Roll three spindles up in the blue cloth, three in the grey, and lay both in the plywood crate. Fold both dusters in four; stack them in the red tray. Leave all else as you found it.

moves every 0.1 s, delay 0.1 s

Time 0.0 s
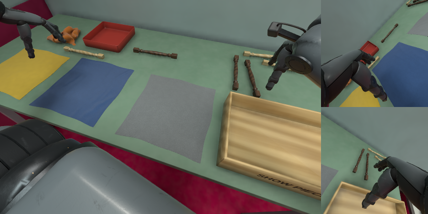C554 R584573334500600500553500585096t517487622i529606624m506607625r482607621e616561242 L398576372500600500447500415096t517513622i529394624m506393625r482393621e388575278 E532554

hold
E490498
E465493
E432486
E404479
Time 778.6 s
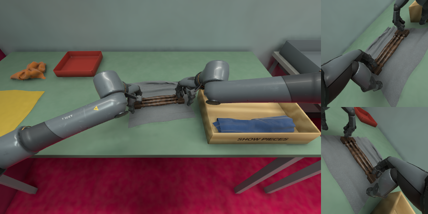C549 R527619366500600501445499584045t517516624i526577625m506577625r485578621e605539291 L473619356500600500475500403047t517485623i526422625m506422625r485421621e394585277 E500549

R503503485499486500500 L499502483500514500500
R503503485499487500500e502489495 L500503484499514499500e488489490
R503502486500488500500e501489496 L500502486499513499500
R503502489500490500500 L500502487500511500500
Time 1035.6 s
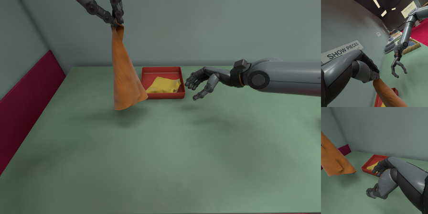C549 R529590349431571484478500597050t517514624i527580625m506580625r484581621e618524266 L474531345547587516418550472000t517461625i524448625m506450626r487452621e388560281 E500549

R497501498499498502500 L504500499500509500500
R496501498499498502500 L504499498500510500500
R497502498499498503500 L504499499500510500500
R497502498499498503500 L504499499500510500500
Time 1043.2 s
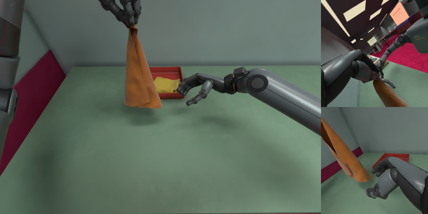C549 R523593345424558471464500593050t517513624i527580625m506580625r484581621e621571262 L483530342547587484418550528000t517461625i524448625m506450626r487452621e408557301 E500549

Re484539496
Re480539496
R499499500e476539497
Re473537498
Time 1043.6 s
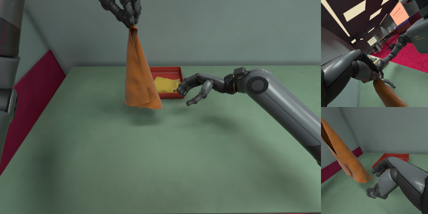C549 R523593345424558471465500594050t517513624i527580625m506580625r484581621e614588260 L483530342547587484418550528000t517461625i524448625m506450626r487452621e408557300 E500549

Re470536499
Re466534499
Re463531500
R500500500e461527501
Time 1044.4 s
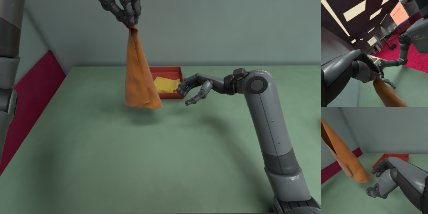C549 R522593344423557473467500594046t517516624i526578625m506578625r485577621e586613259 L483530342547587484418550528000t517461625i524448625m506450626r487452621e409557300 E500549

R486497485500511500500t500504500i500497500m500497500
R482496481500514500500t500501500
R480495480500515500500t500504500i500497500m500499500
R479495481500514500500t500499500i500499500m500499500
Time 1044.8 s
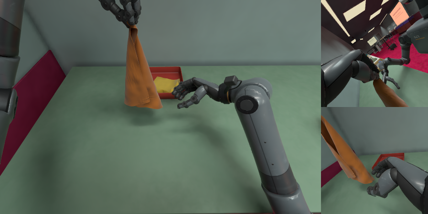C549 R515591338419558487485500599040t517519624i526575625m506576625r485576621e584617251 L483530342547587484418550528000t517461625i524448625m506450626r487452621e409557301 E500549

R479496484501513500500t500499500e480510482
R480497488501511500500e455515484
R480496492500509500500e430516485
R481497495500507500500e450508491
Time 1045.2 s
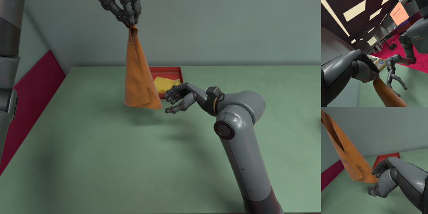C549 R506590332418557503503500600039t517519624i526575625m506575625r485576621e572622243 L483530342547587484418550528000t517461625i524448625m506450626r487452621e408557301 E500549

R482498497500505500500e488501498
R486499499500504500500e505499504
R489499502500504500500e506499506
R491500504e506499507
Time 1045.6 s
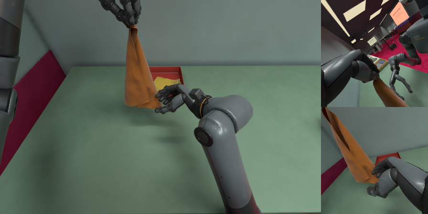C549 R499589331419557510511500599040t517519624i526575625m506575625r485576621e561624241 L483530342547587484418550528000t517461625i524448625m506450626r487452621e408557301 E500549

R494501505500501500500e507498508
R497501506e509498509
R499501507e510498510
R500501508e510497510
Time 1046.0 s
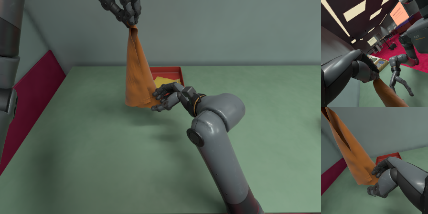C549 R497589334419557511513500599040t517519624i526575625m506575625r485576621e565624244 L483530342547587484418550528000t517461625i524448625m506450626r487452621e409557301 E500549

R499500508e508497509
R499500507e505497507
R499501505
R500501503
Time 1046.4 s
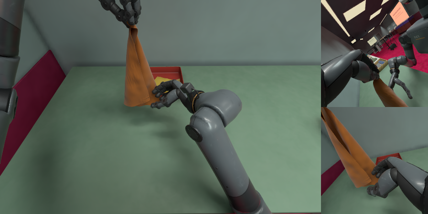C549 R497589337419557511513500599040t517519624i526575625m506575625r485576621e568622248 L483530342547587484418550528000t517461625i524448625m506450626r487452621e409557301 E500549

R500500502
hold
hold
hold
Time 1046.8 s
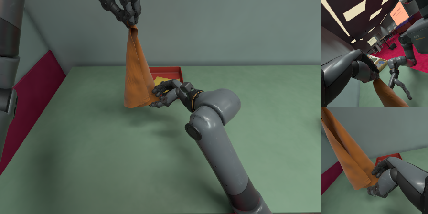C549 R496589338419557511513500599040t517519624i526575625m506575625r485576621e568622249 L483530342547587484418550528000t517461625i524448625m506450626r487452621e409557301 E500549

hold
hold
hold
hold
hold
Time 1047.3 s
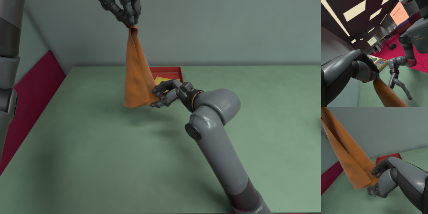C549 R496589338419557511513500599040t517519624i526575625m506575625r485576621e568622249 L483530342547587484418550528000t517461625i524448625m506450626r487452621e409557301 E500549

Re512497505
Re533489513
Re547481518
Re549475519
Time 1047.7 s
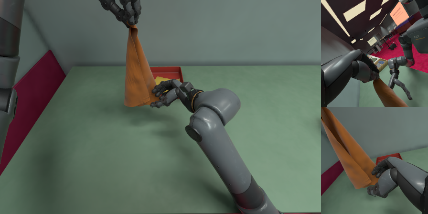C549 R496589338419557511513500599040t517519624i526575625m506575625r485576621e575620252 L483530342547587484418550528000t517461625i524448625m506450626r487452621e409557301 E500549

Re546471519
Re543468519
Re539464519
Re535461518
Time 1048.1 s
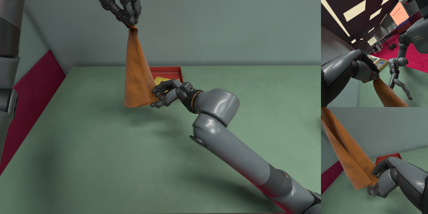C549 R496589338419557511513499599040t517519624i526575625m506575625r485576621e595608260 L483530342547587484418550528000t517461625i524448625m506450626r487452621e409557301 E500549

R500500500e530459517
Re526459515
Re522458515
Re518458514
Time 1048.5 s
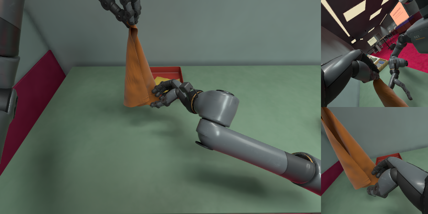C549 R496589338419557511514499599040t517519624i526575625m506575625r485576621e608591267 L483530342547587484418550528000t517461625i524448625m506450626r487452621e408557301 E500549

R500501499e514459513
Re510460512
Re507461511
R501499500499499499500e505464509
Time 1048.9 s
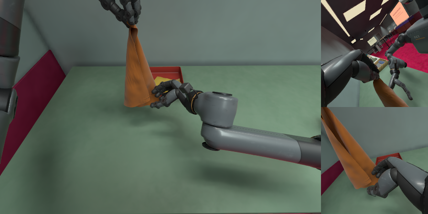C549 R496589338419557512514499599040t517519624i526575625m506575625r485576621e615573273 L483530342547587484418550528000t517461625i524448625m506450626r487452621e409557301 E500549

R501500500e502469508
R500500500500500500500e501481505
Re500493502
hold
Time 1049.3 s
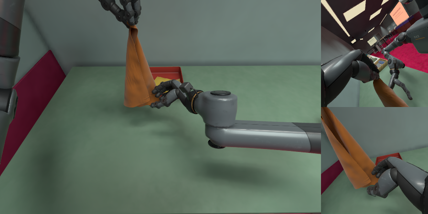C549 R496589338419557511513500599040t517519624i526575625m506575625r485576621e616561276 L483530342547587484418550528000t517461625i524448625m506450626r487452621e409557300 E500549

hold
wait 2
R498501502
R496501504
R494501504499499500500
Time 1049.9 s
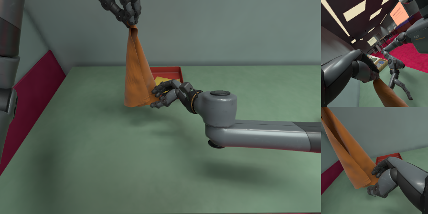C549 R496589338419557511513500599040t517519624i526575625m506575625r485576621e616561277 L483530342547587484418550528000t517461625i524448625m506450626r487452621e409557301 E500549

R492501502
R491501500500500500500
R492501499
R492501499
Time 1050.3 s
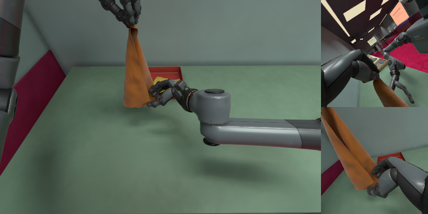C549 R493590339419557510512500599040t517519624i526575625m506575625r485576621e613563280 L483530342547587484418550528000t517461625i524448625m506450626r487452621e409557300 E500549

R492501499
R491501500
R491500500
R492500500
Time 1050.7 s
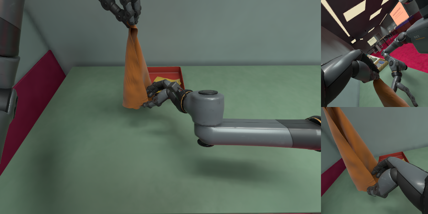C549 R489590339419557510513500599040t517519624i526575625m506575625r485576621e611565283 L483530342547587484418550528000t517461625i524448625m506450626r487452621e409557301 E500549

R492501499
hold
hold
R500499500
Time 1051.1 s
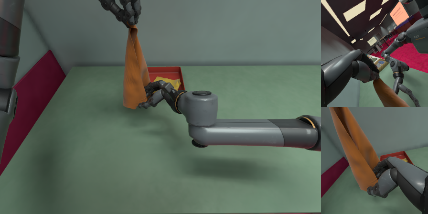C549 R486591339419557510513500599040t517519624i526575625m506575625r485576621e608567285 L483530342547587484418550528000t517461625i524448625m506450626r487452621e409557301 E500549

hold
hold
hold
hold
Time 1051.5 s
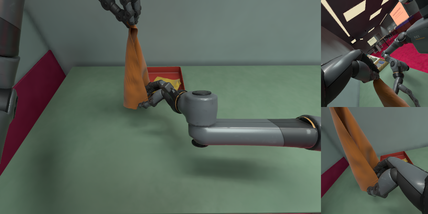C549 R486591339419557510513500599040t517519624i526575625m506575625r485576621e608567285 L483530342547587484418550528000t517461625i524448625m506450626r487452621e409557301 E500549

hold
hold
R499500500t500503500i500496500m500497500r500496500
R497500500t500505500i499495500m500495500r501494500
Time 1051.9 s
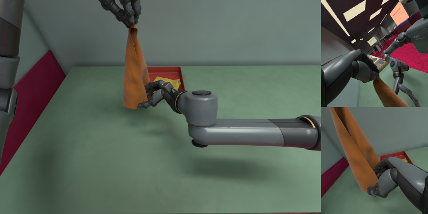C549 R486591339419557510513500599040t517519624i526575625m506575625r485576621e608567285 L483530342547587484418550528000t517461625i524448625m506450626r487452621e409557301 E500549

R496499500i499495500m500495500r501494500
R497499500t500504500i499494500m500495500r501494500
Rt500504500i499494500m500495500r501494500
R499500499t500504500i499494500m500495500r501494500
